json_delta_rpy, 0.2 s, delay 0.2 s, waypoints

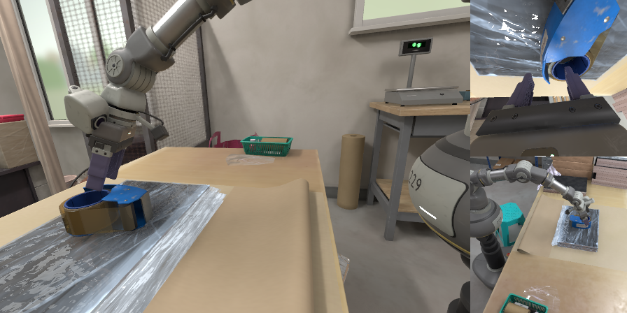R 761 98 128, 35 21 -91, -41 91 5, 60. Camera 363 429 285, 29 -91 -28, -96 -29 -6

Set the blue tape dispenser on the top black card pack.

{"arm": {"position": {"x": -28.6, "y": -16.1, "z": 79.9}, "rotation": {"roll": -1.2, "pitch": -5.3, "yaw": 8.2}}}
